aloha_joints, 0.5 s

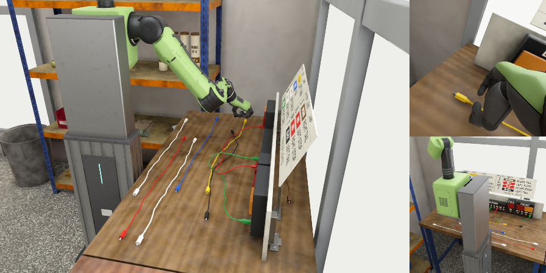R joints -6 40 95 -79 102, 416 -504 38, 23 -3 -97, 0 -100 3, 7, tips 18 31 107, 18 62 108, 7 43 74, -10 40 66. Torso joints 773. Base. Camera -1169 -580 697, 89 15 -44, 17 -99 0
[-0.105, 0.706, 1.651, -1.380, 1.781, 0.07, 0.018, 0.031, 0.107, 0.018, 0.062, 0.108, 0.007, 0.043, 0.074, -0.010, 0.040, 0.066, 0.773, 0.000, 0.000, 0.000]

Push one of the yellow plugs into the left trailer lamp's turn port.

[-0.119, 0.716, 1.602, -1.290, 1.741, 0.07, 0.017, 0.031, 0.107, 0.017, 0.062, 0.108, 0.006, 0.043, 0.074, -0.010, 0.040, 0.066, 0.773, 0.000, 0.000, 0.000]
